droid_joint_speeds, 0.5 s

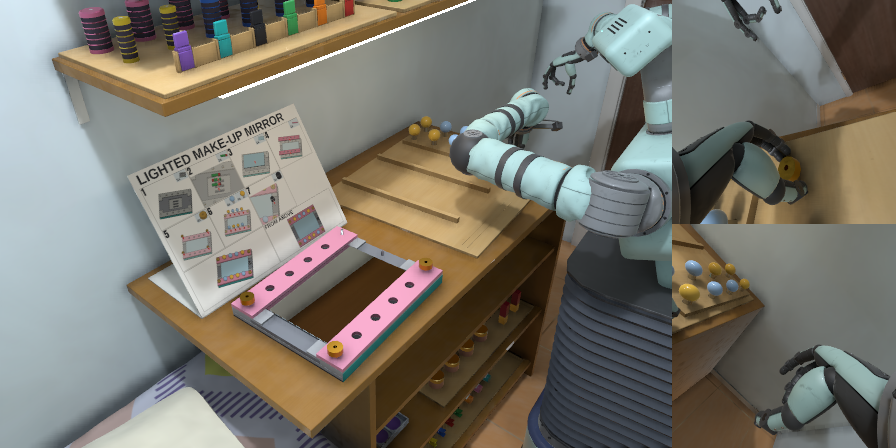R joints 62 136 -45 124 120 -48 41, 467 -427 138, 0 1 -100, 100 -9 0, 34, tips 15 6 105, 18 73 105, 4 32 88. L joints 110 17 -74 91 83 -75 69, 478 -202 21, 0 0 -100, -58 82 0, 38, tips 13 -14 104, 18 -64 105, 3 -64 105. Torso joints 97. Base. Camera -22 1177 754, 53 -64 -56, -79 -62 -5

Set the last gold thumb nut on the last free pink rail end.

[0.00, 0.00, 0.00, 0.00, 0.00, 0.00, 0.00, 0.58, 0.000, 0.000, 0.000, 0.000, 0.000, 0.000, 0.000, 0.000, 0.000, 0.00, 0.00, 0.00, 0.00, 0.00, 0.00, 0.00, 0.74, -0.001, -0.018, -0.001, 0.000, 0.017, -0.001, 0.000, 0.015, 0.000, 0.000, 0.000, 0.000, 0.000]
